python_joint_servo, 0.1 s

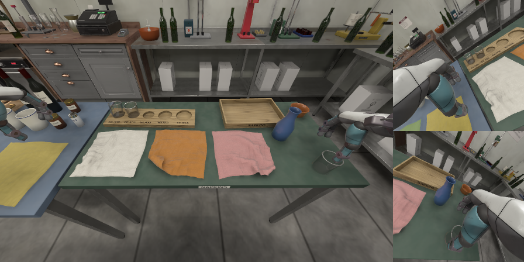R joints 112 99 -82 136 59 -66 59, 536 -462 955, 0 1 -100, 96 -27 -1, 93, tips 22 1 153, 34 114 155, 9 115 155. L joints 114 101 -76 123 80 -61 25, 564 530 1020, 0 0 -100, -100 1 0, 72, tips 22 -12 153, 34 -104 155, 9 -104 155. Torso joints 381. Base. Head 0 46. Camera 233 0 1332, 70 0 -72, 0 -100 0
right.servo_j([1.958, 1.727, -1.439, 2.367, 1.037, -1.160, 1.037])
right.gripper.move(0.093)
right.move_thumb(0.022, 0.001, 0.153)
right.move_index(0.034, 0.114, 0.155)
right.move_middle(0.009, 0.115, 0.155)
left.servo_j([1.991, 1.759, -1.322, 2.145, 1.400, -1.069, 0.445])
left.gripper.move(0.072)
left.move_thumb(0.022, -0.012, 0.153)
left.move_index(0.034, -0.104, 0.155)
left.move_middle(0.009, -0.104, 0.155)
torso.move(0.381)
base.move(0.000, 0.000, 0.000)
head.move(0.001, 0.801)

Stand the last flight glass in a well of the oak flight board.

right.servo_j([1.927, 1.784, -1.454, 2.348, 1.019, -1.098, 1.005])
right.move_index(0.034, 0.114, 0.154)
left.servo_j([1.990, 1.756, -1.322, 2.143, 1.399, -1.070, 0.445])
left.move_thumb(0.022, -0.011, 0.153)
left.move_index(0.033, -0.104, 0.155)
